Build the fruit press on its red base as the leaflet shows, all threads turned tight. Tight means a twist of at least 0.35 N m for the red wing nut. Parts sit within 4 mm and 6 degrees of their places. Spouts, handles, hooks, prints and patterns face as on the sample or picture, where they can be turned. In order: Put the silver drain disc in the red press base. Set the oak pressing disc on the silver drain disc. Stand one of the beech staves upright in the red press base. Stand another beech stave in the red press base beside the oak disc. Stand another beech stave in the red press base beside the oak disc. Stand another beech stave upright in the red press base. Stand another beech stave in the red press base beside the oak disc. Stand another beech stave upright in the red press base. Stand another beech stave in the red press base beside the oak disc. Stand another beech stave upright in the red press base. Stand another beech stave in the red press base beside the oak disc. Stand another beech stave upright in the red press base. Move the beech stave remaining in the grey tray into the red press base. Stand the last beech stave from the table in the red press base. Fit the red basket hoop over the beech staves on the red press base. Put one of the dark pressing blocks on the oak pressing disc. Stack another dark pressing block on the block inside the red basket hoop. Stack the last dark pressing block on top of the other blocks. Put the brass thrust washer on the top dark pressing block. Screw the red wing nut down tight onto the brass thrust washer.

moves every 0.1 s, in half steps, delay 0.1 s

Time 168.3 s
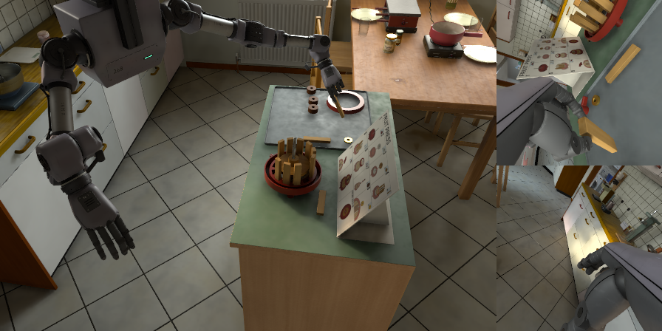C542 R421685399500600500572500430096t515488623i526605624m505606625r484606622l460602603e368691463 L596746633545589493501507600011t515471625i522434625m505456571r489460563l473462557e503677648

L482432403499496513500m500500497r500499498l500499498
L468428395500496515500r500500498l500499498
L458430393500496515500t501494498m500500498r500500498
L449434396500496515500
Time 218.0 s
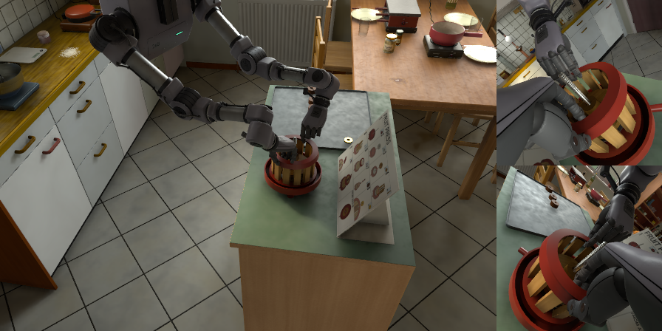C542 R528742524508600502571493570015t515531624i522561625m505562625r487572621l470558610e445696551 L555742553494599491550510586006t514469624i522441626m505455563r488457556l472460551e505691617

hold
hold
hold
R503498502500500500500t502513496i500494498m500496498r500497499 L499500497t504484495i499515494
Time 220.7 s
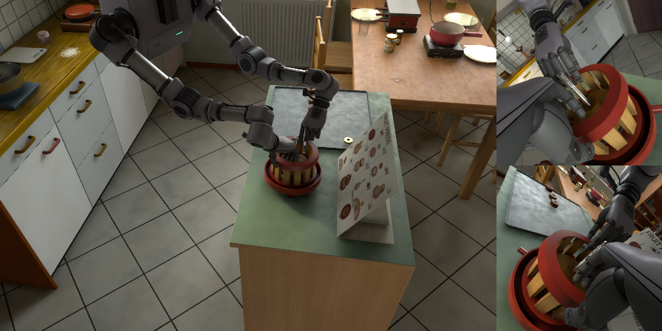C542 R529743524508600502571493570041t515519625i523575626m505575625r487575621l466576610e445696551 L555743552494599491550511586025t515481624i523425626m505457574r489460566l473463559e504691617

R491452492500508500500l499505500 L504460516500496500500
R472450477499520502500l499503500 L510476543502490501500
R445452459501532503500 L514498578505482503500
R426448440501544503500 L522512605504476505500
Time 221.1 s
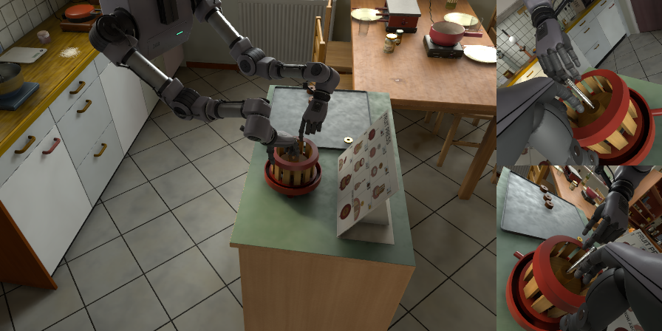C542 R526734522508600501575493565060t515509625i524584626m505584625r486584621l464584610e444698552 L555736556494599491547511588040t515492624i524416626m505457574r489460566l473463559e503694620

R412446429501552503500 L525520624504472505500
R411446431501554503500 L525524626506470506500
R409446430501554505500 L525526624505468508500
R409446430501552505500 L526528622503468506500
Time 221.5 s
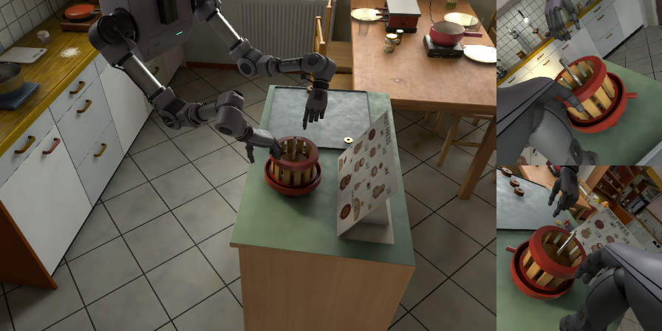C542 R509723509507600499594494535060t515509625i524584626m505584625r486584621l464584610e432707550 L560740581493600494529508595041t515492624i524416626m505457574r489460566l473463559e503705641

R405444428501554503500 L525532626503468506500
R406446431501554503500 L524532625503468506500
R405448433502554504500 L523534623503468506500
R406448435502554504500 L521536622503468506500
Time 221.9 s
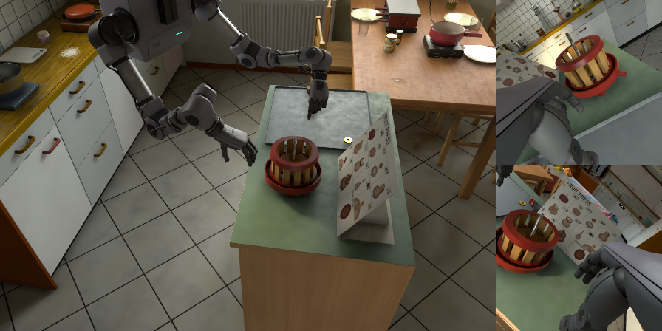C542 R489711494504600497600496496060t515509625i524584626m505584625r486584621l464584610e419712540 L566746607489599494505507600041t515492624i524416626m505457574r489460566l473463559e502708667

R403448436502554504500 L520538623503466506500
R400448437502554504500 L521538626503466506500
R405450437503552502500 L520534621501466505500
R408448436502552501500 L519532622501466505500
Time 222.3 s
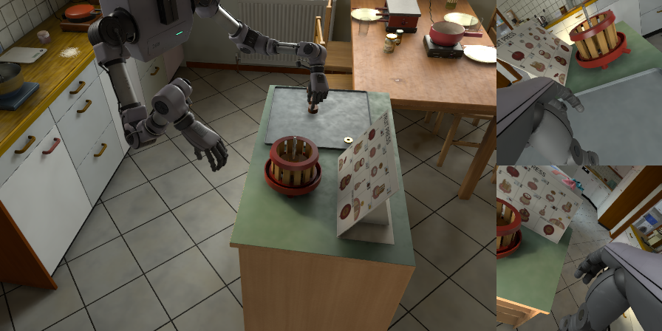C542 R468700480501600498590498457060t515509625i524584626m505584625r486584621l464584610e403710526 L570754634486599493480504598041t515492624i524416626m505457574r489460566l473463559e500703691

R420454443502546501500 L518530624500466507500
R440462456502534501500 L519528625500464507500
R463476472502522501500 L521528626500464507500
R484490488 L521528626501464505500
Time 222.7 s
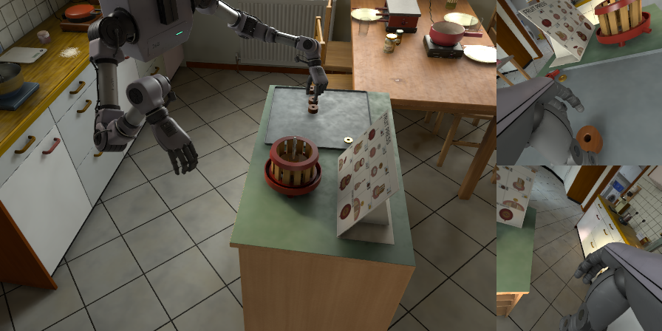C542 R451690468501600500572499430060t515509625i524584626m505584625r486584621l464584610e384701511 L574760660483598489455502589041t515492624i524416626m505457574r489460566l473463559e498693708

L521526626500462504500
L520526623499464506500
L517524610499468506500
L513516580500476504500
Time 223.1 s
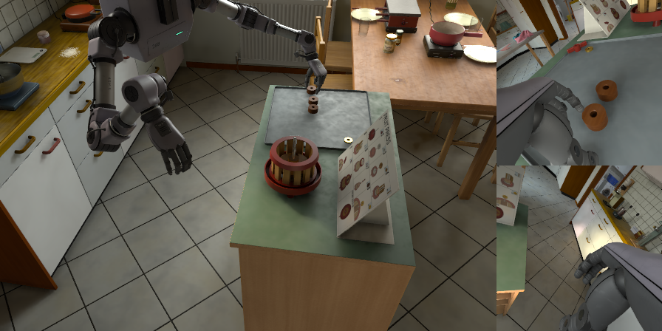C542 R449689467500600500569500427060t515509625i524584626m505584625r486584621l464584610e381699509 L578766687482597484433500574041t515492624i524416626m505457574r489460566l473463559e499686714

L509512552501484503500
L504506521500492500500
hold
hold
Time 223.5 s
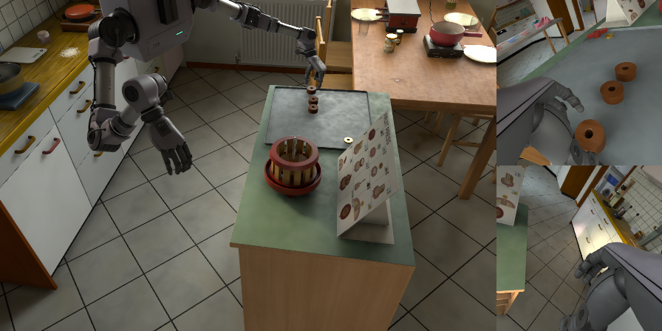C542 R449689467500600500569500427060t515509625i524584626m505584625r486584621l464584610e382699509 L580769698482596481424499565041t515492624i524416626m505457574r489460566l473463559e501686713

L500500500
hold
hold
L499500502
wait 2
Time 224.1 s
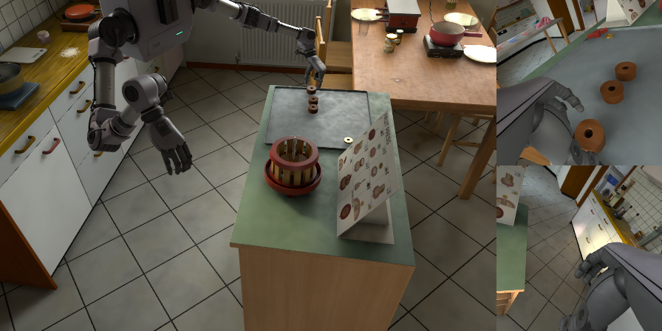C542 R449689467500600500569500428060t515509625i524584626m505584625r486584621l464584610e382699509 L580769699482597481424499565041t515492624i524416626m505457574r489460566l473463559e501685713

hold
L501520498t500496500i500502500
L501538498t500494500i499504500
L499532495
L500514500502502501500t500496500i499504499
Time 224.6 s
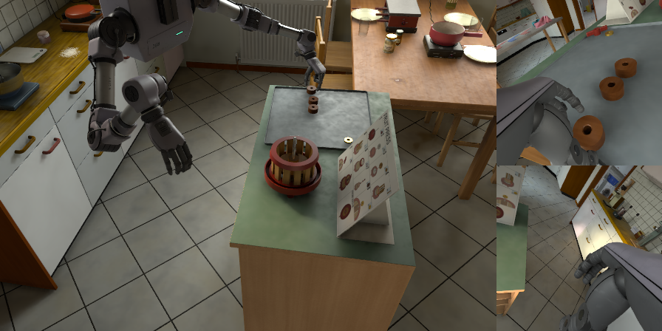C542 R449689467500600500569500428060t515509625i524584626m505584625r486584621l464584610e382699509 L580772699482597481424499565037t515489624i524417626m505457574r489460566l473463559e502688709

Li499505499
L498504499500500500500t499498500i499505500
L498502499t499497500i500504500
Lt499496500i500504500
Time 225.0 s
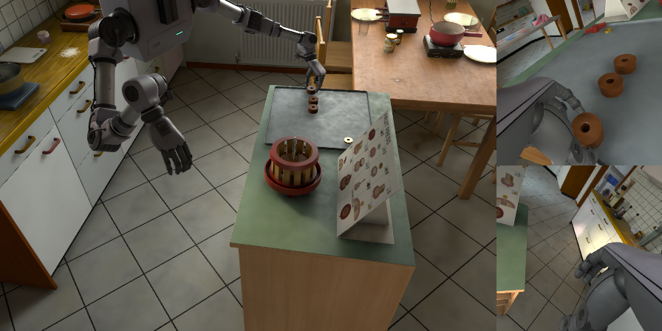C542 R449689467500600500569500428060t515509625i524584626m505584625r486584621l464584610e382699509 L580774699481597481424498565032t516487624i523423625m505457574r489460566l473463559e504689707

Lt499496500i499505500
Lt499495500
L500492500i500499500
L500482500i500503500
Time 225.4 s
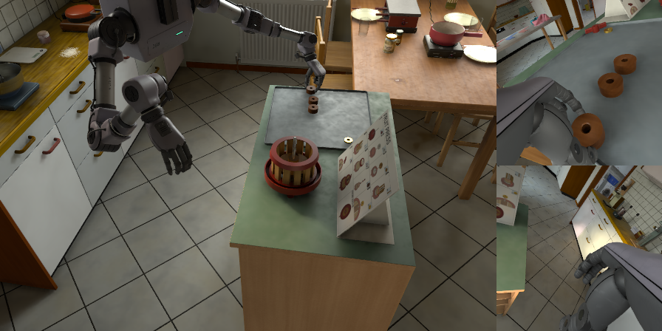C542 R449689467500600500569500428060t515509625i524584626m505584625r486584621l464584610e382699509 L580774699481596481424498565030t516486624i523427626m505457574r489460566l473463559e504689707

L500470500t501492499i499510498m500500498r500500498l500500498
L500464500t502488498i499517496m500500497r500500497
L500462500t502487498m500500497l500500497
L501470498t502484498i499515497m500500497r500500497
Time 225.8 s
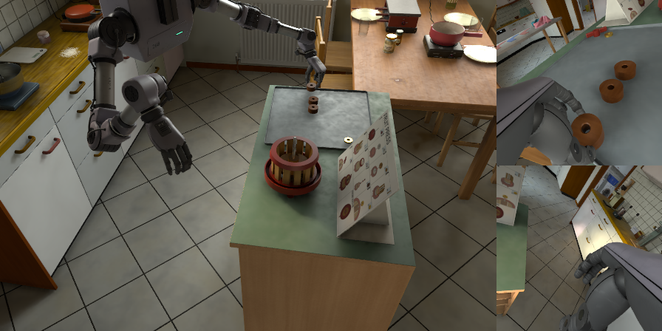C542 R449689467500600500569500428060t515509625i524584626m505584625r486584621l464584610e382699509 L580768699482597481424498565027t515484624i523428626m505457572r489460564l473463558e501685713

L499482497m500500497r500500497l500500498
Lm500500497l500500498
Lt503485498i499515496m500500497r500500497l500500498
Lt503490499i499511498m500500497l500500498
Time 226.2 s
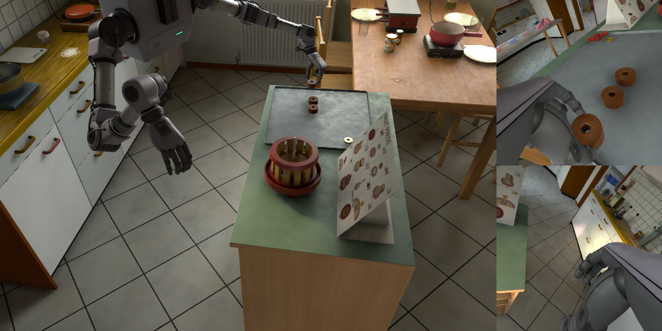C542 R449689467500600500569500428060t515509625i524584626m505584625r486584621l464584610e382699509 L580764698482597481424498565027t514484624i523428626m505457568r489460561l473463555e500682717

L499498497t503493499i499507498m500500497r500499497l500499498
L495490476500504500500m500499498
L490480450500508500500r500498499
L485470419500514500500t501491499i499509498l500499499
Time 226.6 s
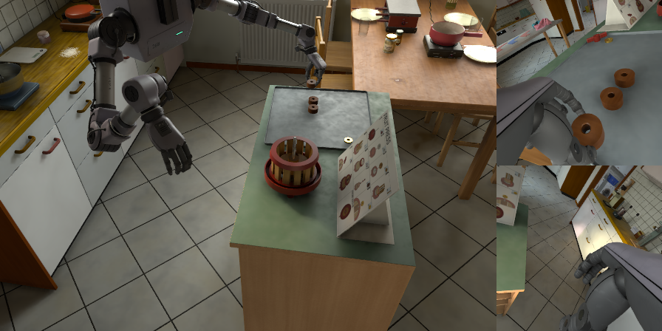C542 R449689467500600500569500428060t515509625i524584626m505584625r486584621l464584610e382699509 L579763696482597481425498566028t515485624i523428625m505456565r488459558l473462553e499682718

L479464397499518502500t501489499i499510498m500499499r500499499
L476462386499518502500t502488499i499512498r500499499l500499499
L473462384499518502500t502486498i499513497l500499499
L474462383500518500500t502485498i498515497m500500499r500499499
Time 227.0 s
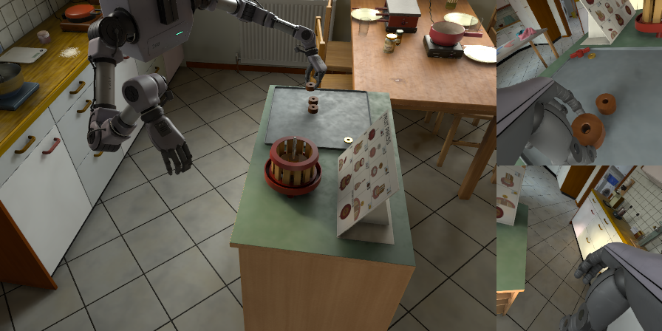C542 R449689467500600500569500428060t515509625i524584626m505584625r486584621l464584610e382699509 L575756676479596484433498574028t515484624i523428625m505455564r488458557l472461552e497681720

L475462381498518499500t502484498l500499499
L474462383497518501500
L472462382499518502500
L474462383499518502500
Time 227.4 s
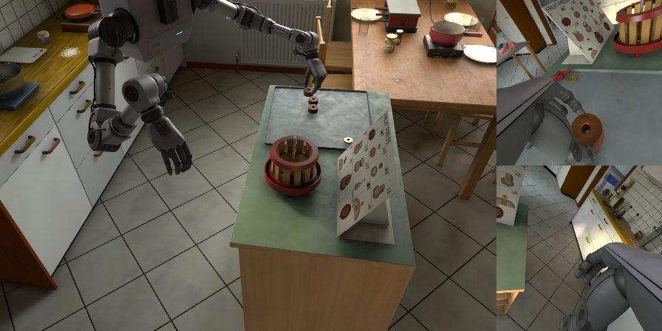C542 R449689467500600500569500428060t515509625i524584626m505584625r486584621l464584610e382699509 L570748652477596486443498582027t515484624i523428626m505455563r488457556l472460551e496689714

L475462381499520502500t503490499i499511498
L474462383499520502500t503491499i499510498
L474464383500518500500t502494499i499508498
L472464382500518500500m500500501r500501501l500501501
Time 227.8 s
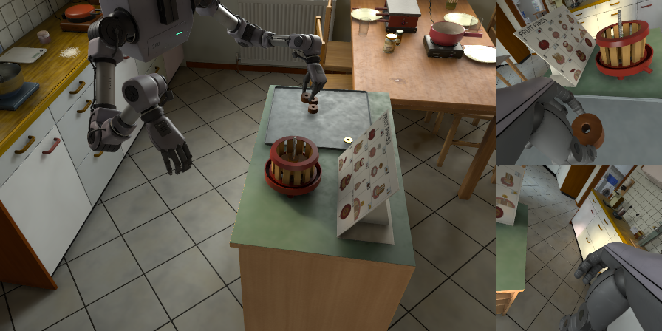C542 R449689467500600500569500427060t515509625i524584626m505584625r486584621l464584610e382699509 L564740627474596490455498589028t516484625i523427626m505455563r488457556l472460551e498702696

L474464383499518502500t501493499
L475466385499518502500t501490499
L474466383500518500500t501488499i499509498
L473466384502518501500t502487499i499511498m500500499
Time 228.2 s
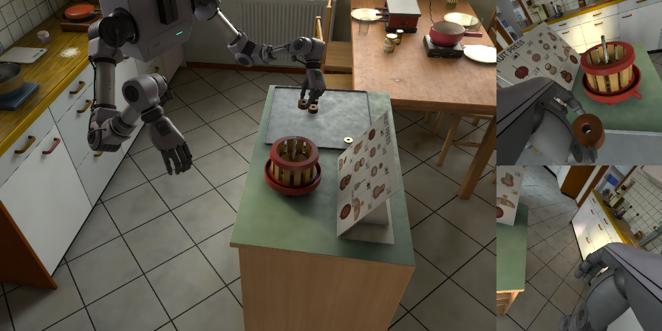C542 R449689467500600500569500428060t515509625i524584626m505584625r486584621l464584610e382700509 L558733602473596493467498595029t516485624i523428625m505455564r488458557l472460552e499710667

L474466383502518501500t502486498i499513497r500499499l500499499
L474468383500518500500t502485498i499514497
L472468382500518500500t502484497i499515496
L472470382500518500500
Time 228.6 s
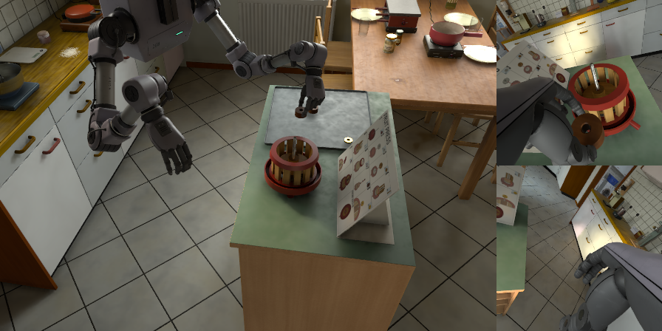C542 R449689467500600500569500427060t515509625i524584626m505584625r486584621l464584610e382699509 L552726577472596497480497598028t516484624i523428626m505455563r488457556l472460551e498708638

L474472383500518500500
L475476385500516500500
L475482388500516500500
L479496413500512500500
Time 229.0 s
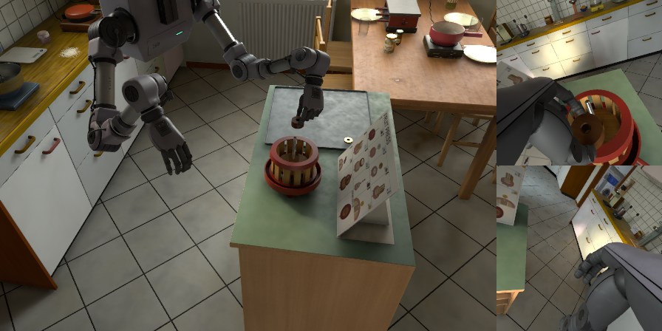C542 R449689467500600500569500427060t515509625i524584626m505584625r486584621l464584610e382699509 L547720552471596501493497600027t515484624i523428625m505455563r488457556l472460551e496697615

L485504438498510499500
L494508471
hold
hold
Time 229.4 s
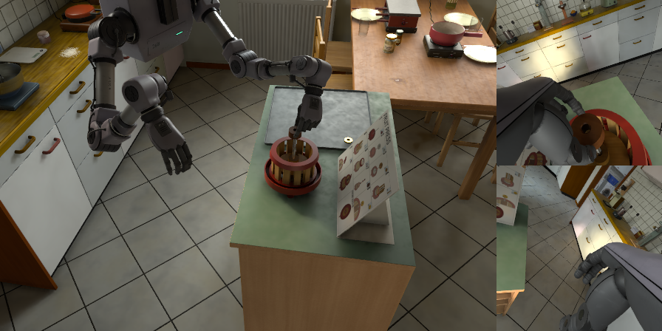C542 R449689467500600500569500428060t515509625i524584626m505584625r486584621l464584610e382699509 L543720538471596503501497600027t515484624i523428625m505455563r488457556l472460551e496688606

L499500502
hold
L500500500
L501502498
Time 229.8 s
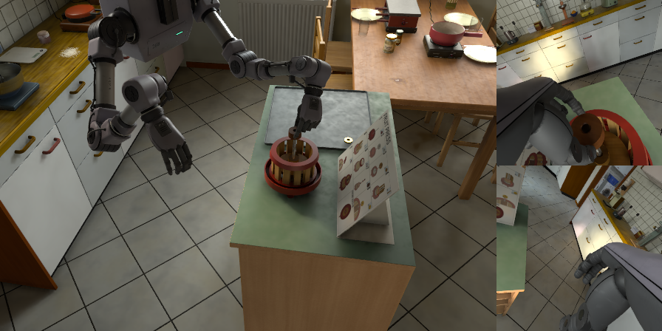C542 R449689467500600500569500428060t515509625i524584626m505584625r486584621l464584610e382699509 L543720538471596503501497600027t515484624i523428625m505455563r488457556l472460551e496688606

L502506497502500501500
L501508498
L501508498
L502510501
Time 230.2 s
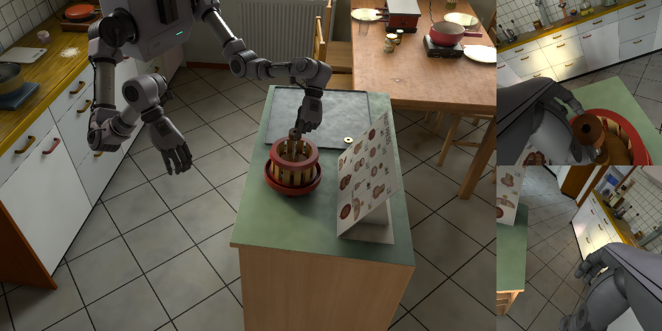C542 R449689467500600500569500428060t515509625i524584626m505584625r486584621l464584610e382699509 L543721538471596503501497600027t515484624i523428625m505455563r488457556l472460551e496688606

L502510501
L500510500
L498508499
hold
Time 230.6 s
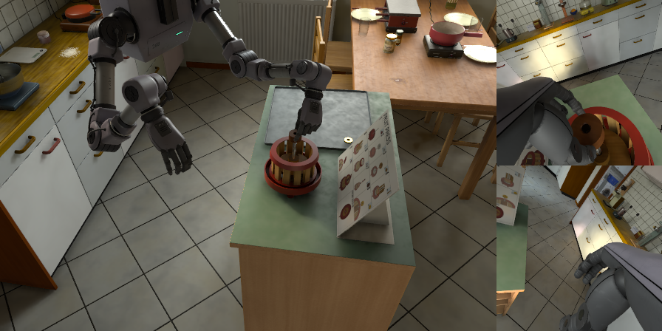C542 R449689467500600500569500428060t515509625i524584626m505584625r486584621l464584610e382699509 L544723538471596503501497600027t515484624i523428625m505455563r488457556l472460551e496688606

L500502500t504485498
hold
hold
L500522500
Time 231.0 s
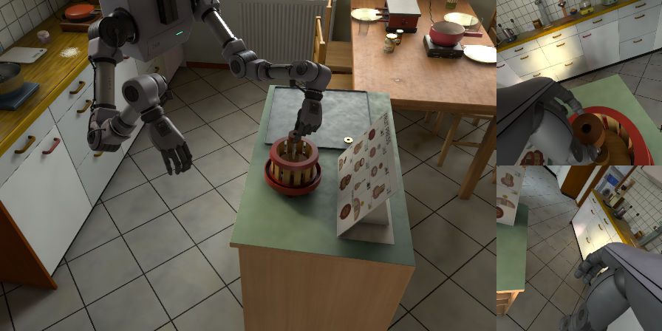C542 R449689467500600500569500428060t515509625i524584626m505584625r486584621l464584610e382699509 L543724538471596503501497600028t517484624i523428625m505455563r488457556l472460551e496688606

L500546500
L499570502
L500578500
L500574500t501484498
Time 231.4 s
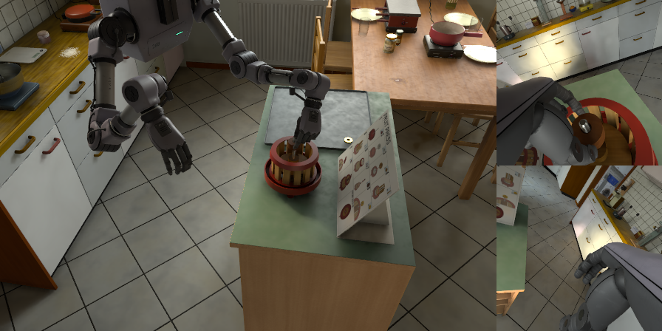C542 R449689467500600500569500428060t515509625i524584626m505584625r486584621l464584610e382699509 L543734538471595504501496600028t517484624i523428625m505455563r488457556l472460551e496689607

L500560500
L500540500
L500524500
L502510501
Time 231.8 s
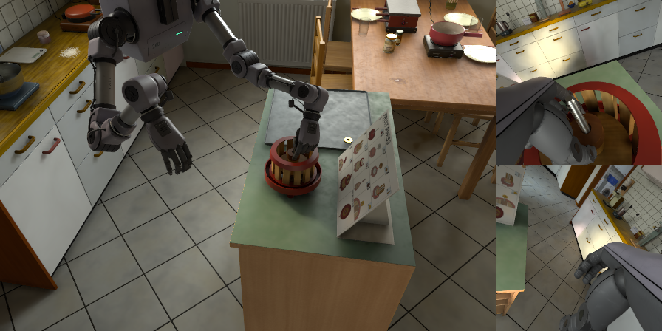C542 R449689467500600500569500428060t515509625i524584626m505584625r486584621l464584610e382699509 L543746538470595504501497600027t515484624i523428625m505455563r488457556l472460551e497689608

hold
L500500500
hold
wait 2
L500502500t501492499i499508499
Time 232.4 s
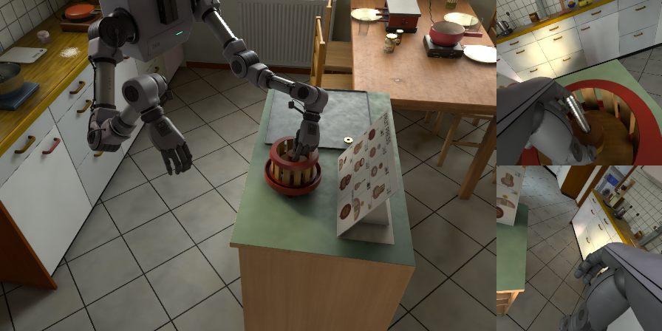C542 R449689467500600500569500428060t515509625i524584626m505584625r486584621l464584610e382699509 L543746538471596503501497600027t515484624i523428625m505455563r488457556l472460551e497689608

Lt501500500i500501500
Lt500501500i500499500
hold
Lt500501500i500499500
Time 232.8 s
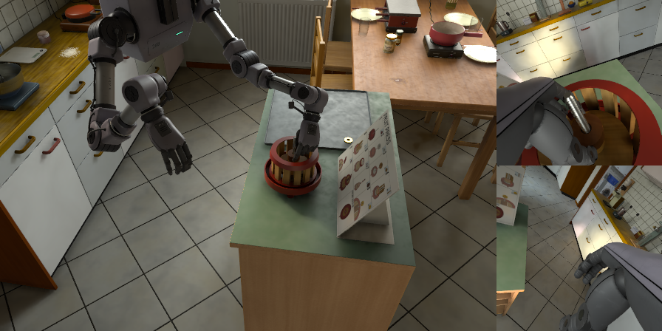C542 R449689467500600500569500428060t515509625i524584626m505584625r486584621l464584610e382699509 L543747538471596503501497600030t516486625i523427626m505455563r488457556l472460551e497689608

L500498500i500499500
L500478500t500505500i501495500m500500501
L503456502t500507500i501490500m500501505r500502504l500501504
L527442509501496498500m500500506r500501505
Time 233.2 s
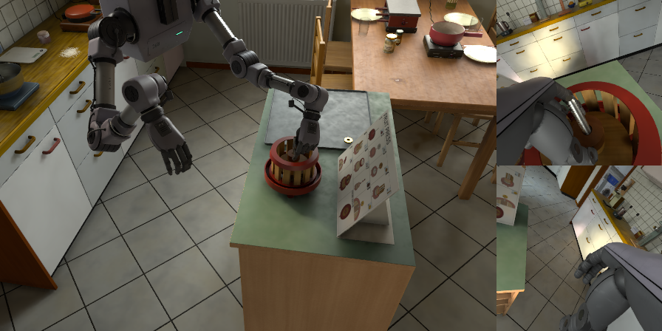C542 R449689467500600500569500428060t515509625i524584626m505584625r486584621l464584610e382699509 L543744538471596503501497600034t515489625i523423626m505455563r488457556l472460551e497689608

L553444524500492500500t500502500i501494500m500500506r500501505l500501504
L571464553500488500500m500500506r500501506l500501504
L573490585500488500500m500501505l500501504
L559514609500488500500r500501504l500501504
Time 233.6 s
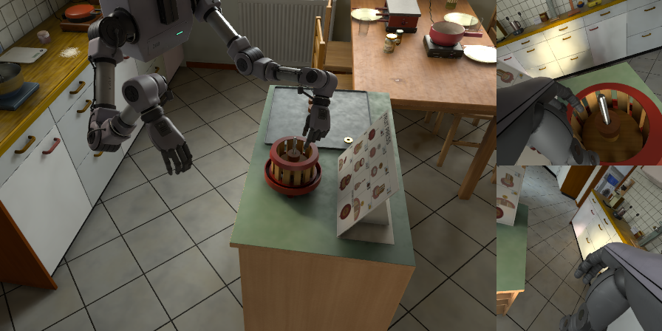C542 R449689467500600500569500428060t515509625i524584626m505584625r486584621l464584610e382699509 L555734546471596502494496600041t515492625i524416626m505456571r489459563l473461556e501688611

L543522616498488499500r500501502l500501502
L529530621498488499500m500500501
L521532626500488500500
L516534627500488500500
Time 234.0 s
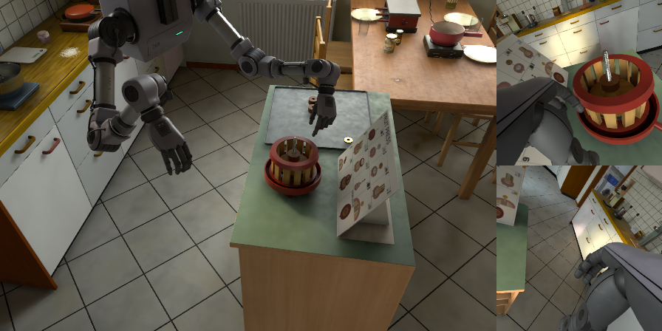C542 R449689467500600500569500428060t515509625i524584626m505584625r486584621l464584610e382699509 L564739570472596498486497599041t515492625i524416626m505457574r489460566l473462559e505698628

L512534625500488500500
L510532622500488500500
L510532622500488500500
L509536626500488500500
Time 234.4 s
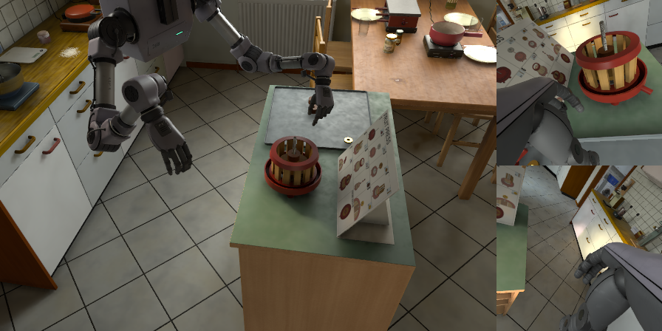C542 R449689467500600500569500428060t515509625i524584626m505584625r486584621l464584610e382699509 L566746597473596496477498597041t515492625i524416626m505456574r489460566l473462559e503707652

L510534624500488500500
L511534623500488500500
L513534624500486500500
L514536622500486500500
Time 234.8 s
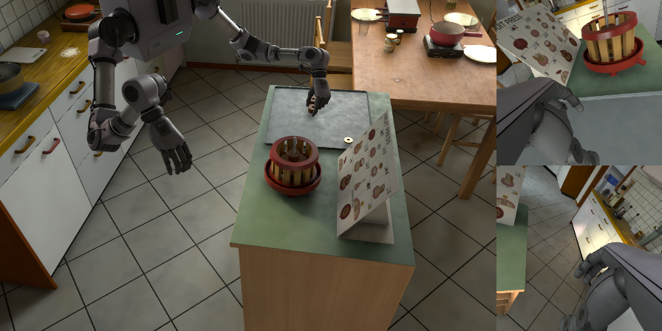C542 R449689467500600500569500428060t515509625i524584626m505584625r486584621l464584610e382699509 L569753624474596494468498595041t515492625i524416626m505456574r489460566l473462559e501707677

L517536621498488499500
L521536622498488499500
L525534619500486500500
L527536616501486498500
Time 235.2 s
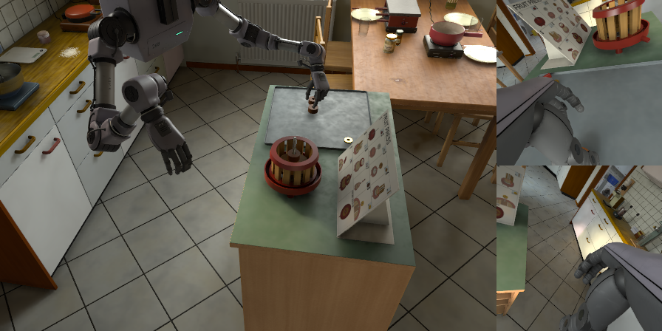C542 R449689467500600500569500428060t515509625i524584626m505584625r486584621l464584610e382699509 L573761649475596490459498591041t515492625i524416626m505456574r489460566l473462559e500700696

L530534611501488498500
L527528588501490498500
L524520563501492498500
L511512532
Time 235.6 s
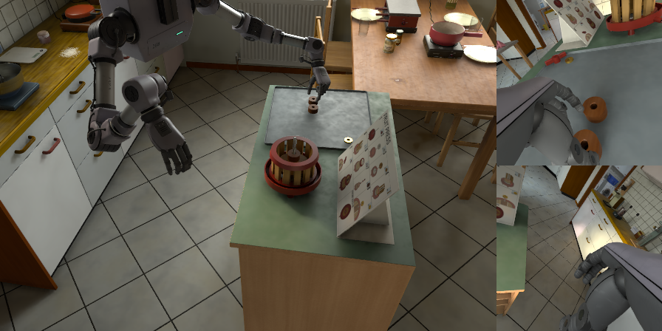C542 R449689467500600500569500428060t515509625i524584626m505584625r486584621l464584610e382699509 L579768670476596488451499587041t515492625i524416626m505456574r489460566l473462559e504694700

hold
L500502500
hold
hold
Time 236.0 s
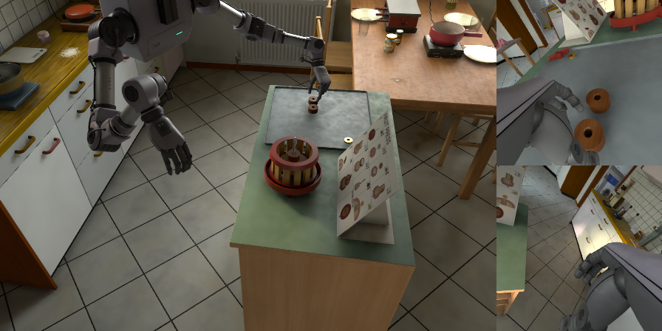C542 R449689467500600500569500428060t515509625i524584626m505584625r486584621l464584610e382699509 L579769673477597488450499587041t515492625i524416626m505456574r489460566l473462559e506693699

L501518498i500502500
L501536498t500497500i500505500
L500530496
L500512500i500505500
